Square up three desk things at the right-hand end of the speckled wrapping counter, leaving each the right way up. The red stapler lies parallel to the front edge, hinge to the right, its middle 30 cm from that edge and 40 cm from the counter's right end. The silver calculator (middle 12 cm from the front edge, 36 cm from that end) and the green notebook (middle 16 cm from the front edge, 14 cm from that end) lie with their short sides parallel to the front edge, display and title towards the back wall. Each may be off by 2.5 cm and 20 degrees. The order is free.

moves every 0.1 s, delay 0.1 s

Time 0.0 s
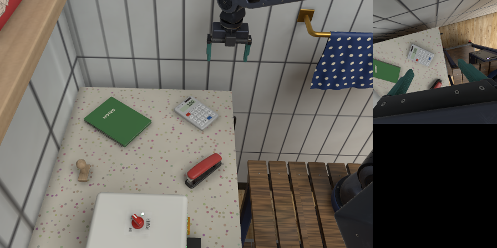C550 R535700489500600500600500496110e620588414

hold
R498503494500502500500
R496509484500505500500
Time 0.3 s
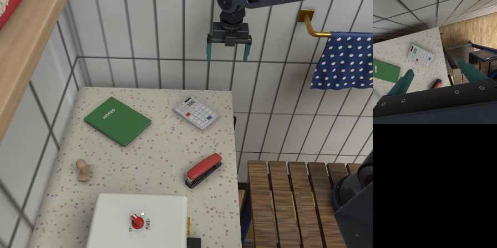C550 R535701488500600500600500496110e620588414

R492517471500509500500
R489523458500512500500
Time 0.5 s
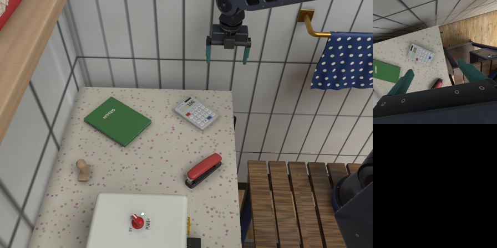C550 R533703485500600500600500492110e620588413

R487528449500515500500
R486530445500516500500
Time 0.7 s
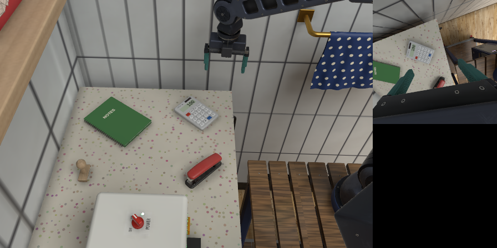C550 R531707477500600500599500484110e620588411

R485532444500517500500
R485532444500517500500
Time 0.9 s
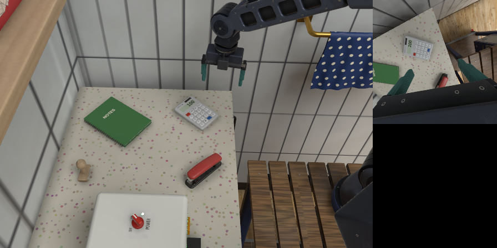C550 R529712468500600500597500474110e619588410

R485532443500517500500
R485532443500517500500
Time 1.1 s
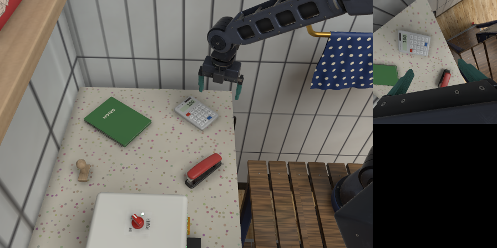C550 R526718458500600500594500465110e617588409

R485533443500517500500
R485533443500517500500
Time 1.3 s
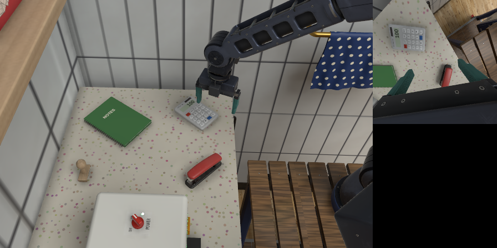C550 R524723449500600500590500456110e615588408

R485533443499517501500
R486533444499517501500
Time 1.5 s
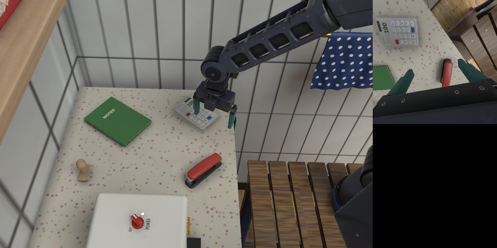C550 R522727442501600500586500449110e613589407

R486534446500517501500
R487534448500516500500
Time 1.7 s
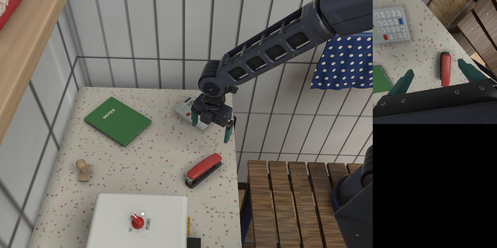C550 R519734431500600500579500439110e608590406

R488531454500515500500
R490526461500512500500
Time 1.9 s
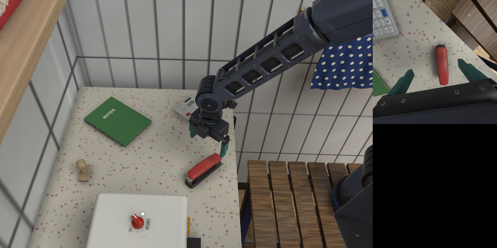C550 R517740422500600500574500432110e603591405

R493519473500509500500
R496510485
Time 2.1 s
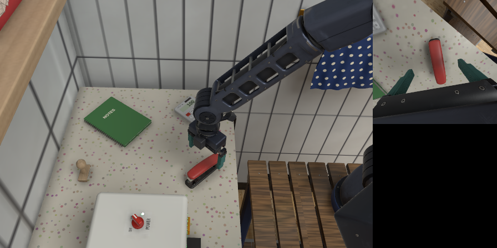C550 R516744417500600501570500428110e599592404

hold
hold
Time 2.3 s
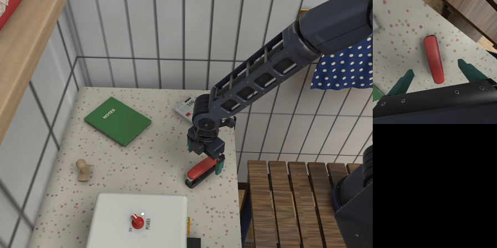C550 R515745416500600501568500427110e598593404

R500500499
hold
R500502500
R500511501
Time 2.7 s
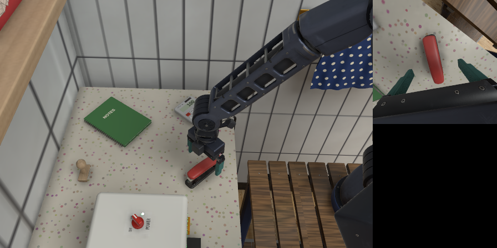C550 R515745415500600500568500427110e598593404

R500522501
R500533501
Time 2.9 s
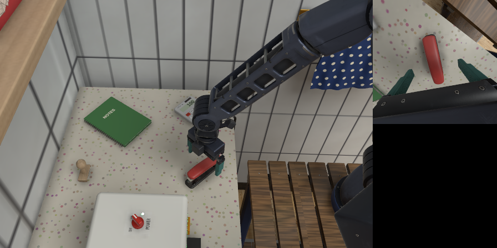C550 R515746416500600500568500427110e596594405

R500538500
R500536500
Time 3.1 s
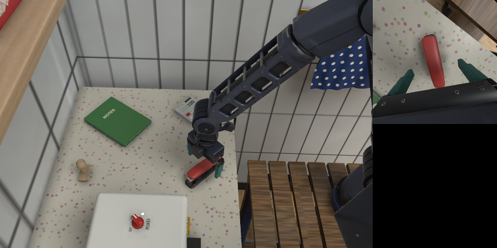C550 R515752416500600500568500427110e591596406

R500529500
R500518500
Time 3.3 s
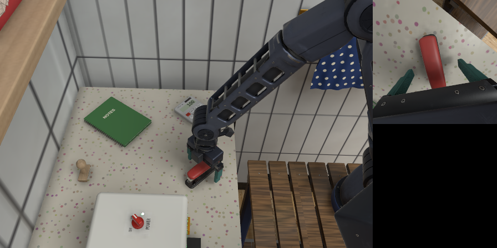C550 R515758416500600500568500427110e587598407

hold
R500502500
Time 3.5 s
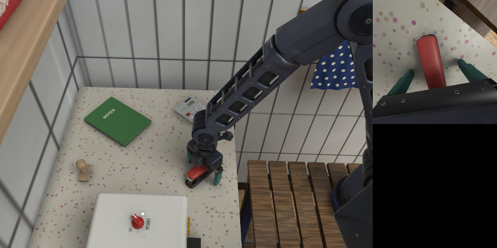C550 R515761416500600500568500427110e585599407

hold
hold
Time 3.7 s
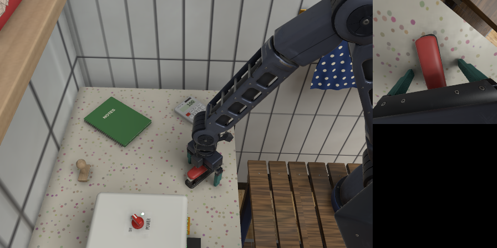C550 R515761416500600500568500427110e585599407

R500500500500501500460
R500500500500501500460
R500500500500500500460
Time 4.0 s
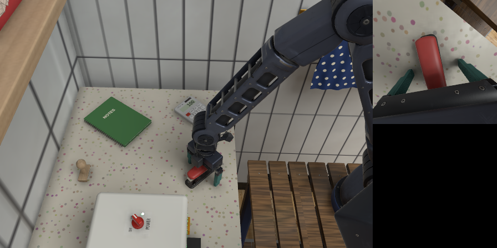C550 R515761416500600500568500426104e585599407

R500500500500500500460
R500500500500500500460
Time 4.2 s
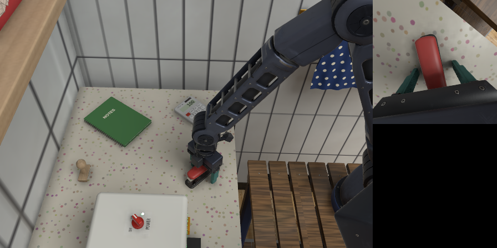C550 R515761416500600500568500427070e585599407

R500500500500500500460
R500500500500500500460
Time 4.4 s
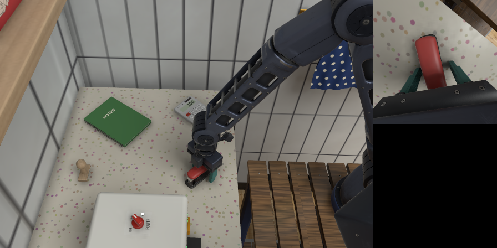C550 R515761416500600500568500426062e585599407

R500500500500500500460
R500499500500500500460
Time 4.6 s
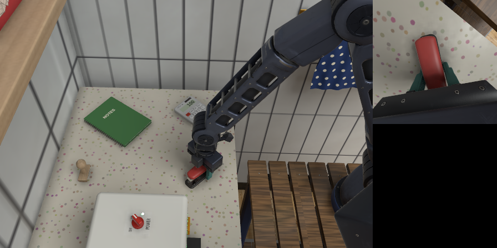C550 R515761416500600500568500426038e585599407

hold
R500498500
R500491500
R500483500
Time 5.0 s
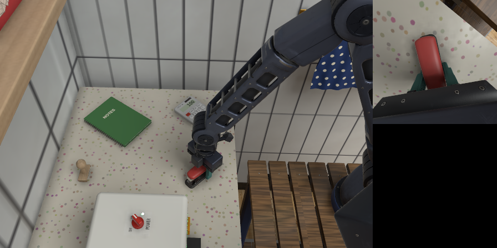C550 R515761416500600500568500426037e585599407

R500476500
R500474500
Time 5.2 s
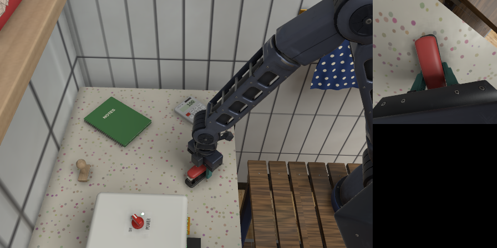C550 R515758416500600500568500426037e588597406

R500480500
hold
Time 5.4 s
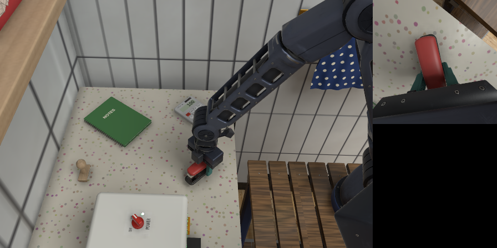C550 R515754416500600500568500426037e592596406

hold
hold
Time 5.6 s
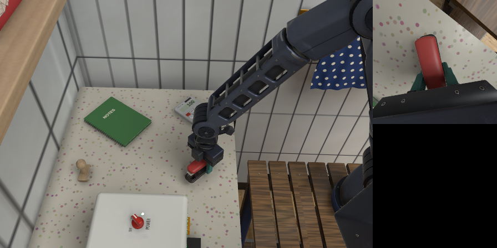C550 R515753416500600500568500426037e592595405

R498499500500499500500
R488499500500495500500
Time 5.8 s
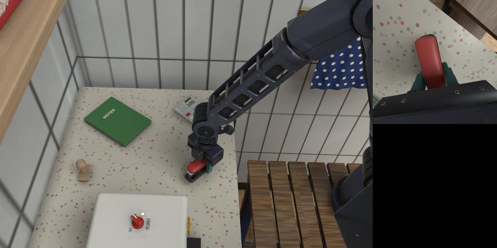C550 R515752416500600500568500427037e592595405

R476499501500489500500
R462500501500483500500
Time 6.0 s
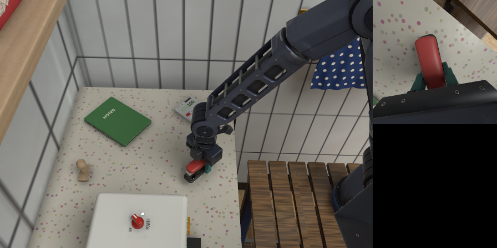C550 R512753416500600500571500430037e590596406

R453499502500479500500
R448500502500477500500
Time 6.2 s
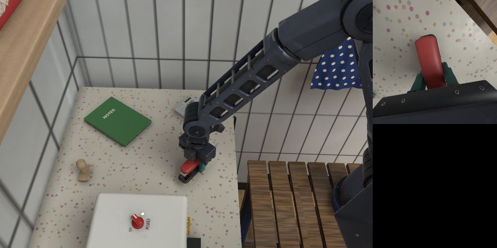C550 R505753416500600500579500438037e586599408

R447499502500476500500
R446500502500476501500
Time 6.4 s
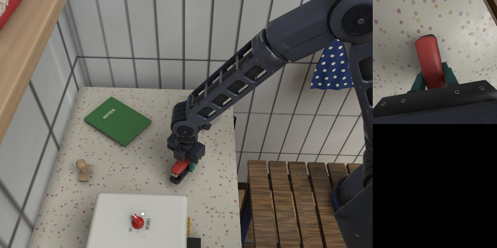C550 R496753416500600500586500450037e581602410

R446500502500476501500
R446502502500476501500
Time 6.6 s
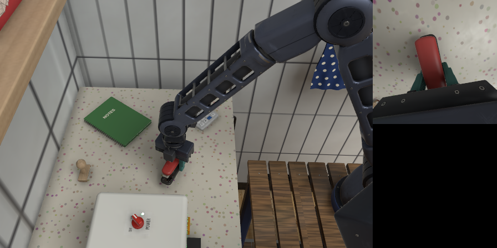C550 R487753417500600500593500462037e575605412

R447505502500476500500
R453512502500477500500
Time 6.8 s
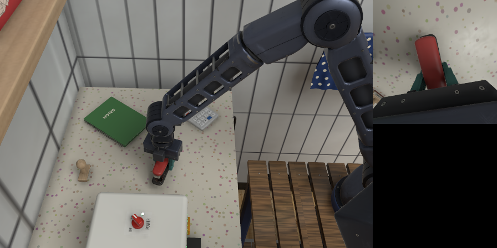C550 R479753417500600500597500475037e570609415

R460518501500479500500
R474521501500485500500
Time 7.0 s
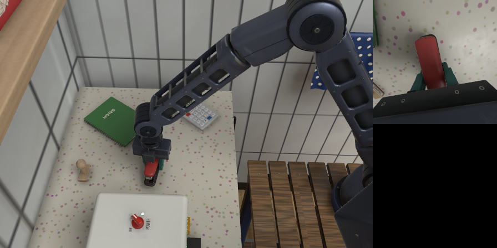C550 R471756417500600500599500488037e564614417

R486520500500490500533
R495513500
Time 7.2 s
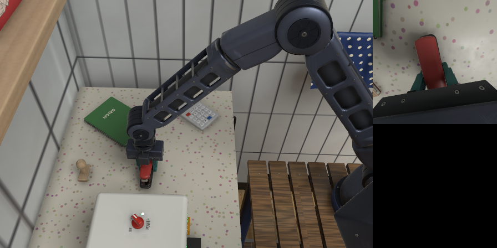C550 R468760417500600500600500495037e561617419

hold
hold
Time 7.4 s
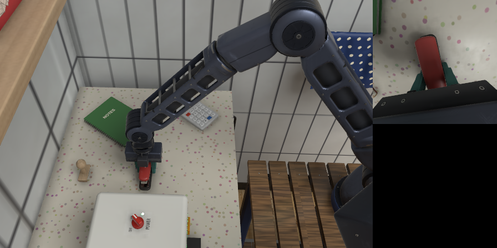C550 R468761417500600500600500496041e560618419

hold
hold
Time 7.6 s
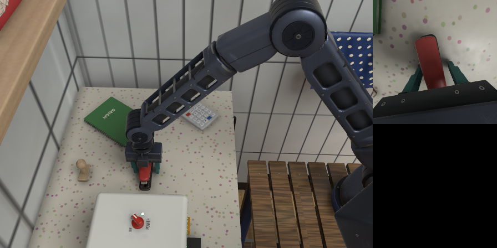C550 R468761417500600500600500497071e560618419

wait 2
R500487500
R500472500500500500540
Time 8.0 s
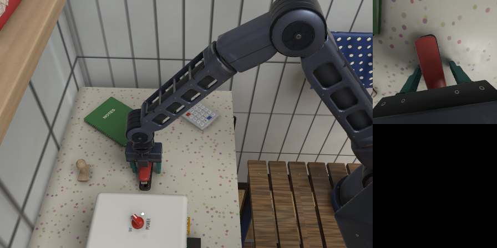C550 R468761417500600500600500496070e560617419

R502453503500498501500
R505444508500495500500
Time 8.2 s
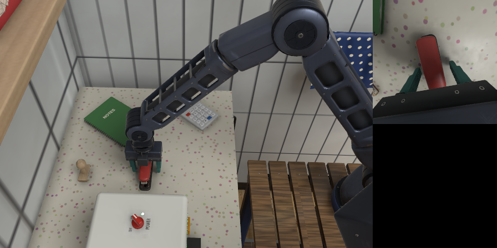C550 R468756417500600500600500497070e564614418

R516451524500489500500
R527466540500483500500
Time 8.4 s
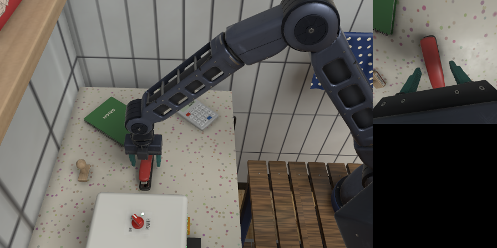C550 R469747419500600500600500500083e569610419

R535484553500480500500
R539496559500478500500
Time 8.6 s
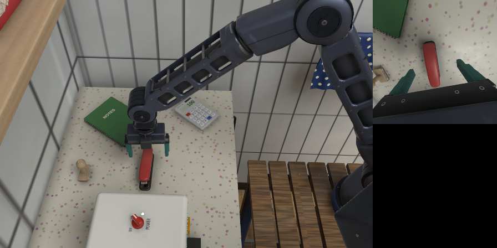C550 R473742426500600500600500510110e575607422

R540503560500478500500
R541506562500478499500
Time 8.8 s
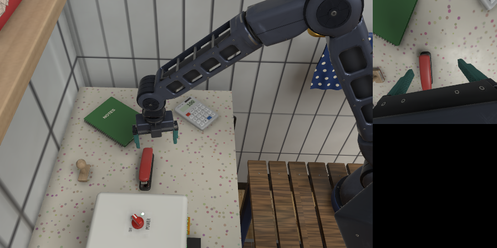C550 R478741433499600500598501519110e578606425

R541507561500478499500
R540508562500478499500
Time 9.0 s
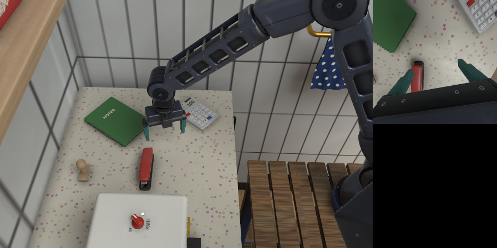C550 R485742443499600500595501531110e582605429

R540510561500477500500
R539512560500477500500
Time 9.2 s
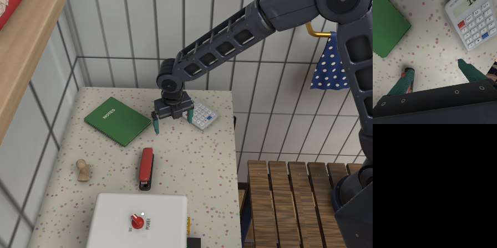C550 R493744456500600500589500546110e588605437

R539515559500478500500
R537519555500479500500
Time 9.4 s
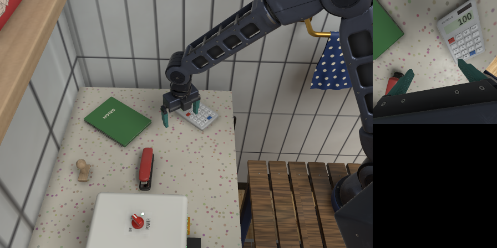C550 R498745463500600500584500555110e590605439

R531520547500482500500
R525520537500485500500
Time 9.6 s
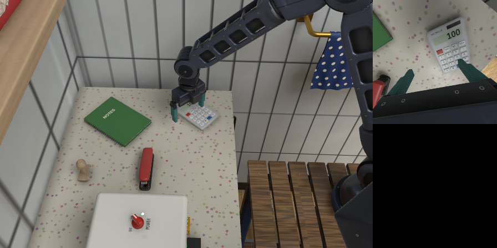C550 R505749475500600500574501567110e595607447

R516514523
R508508511
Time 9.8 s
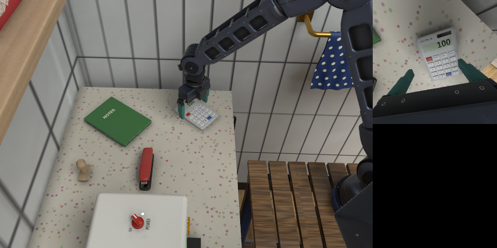C550 R509752481500600500569501573110e596608451

hold
hold
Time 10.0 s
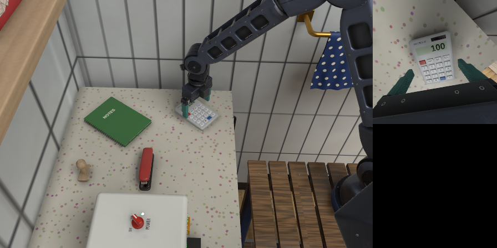C550 R510753482500600500567501574110e596608451

hold
R500508500
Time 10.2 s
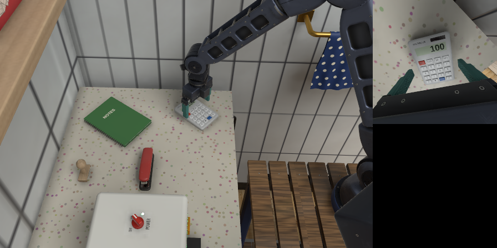C550 R510753482500600500567500574110e596608451

R500517499
R500523499
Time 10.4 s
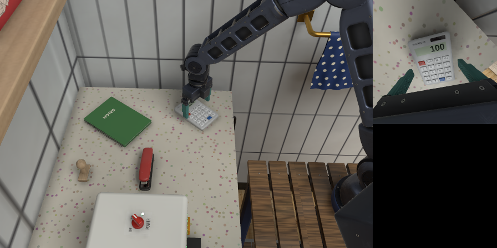C550 R510754482500600500567500574110e596608451

R500522499
R500515500
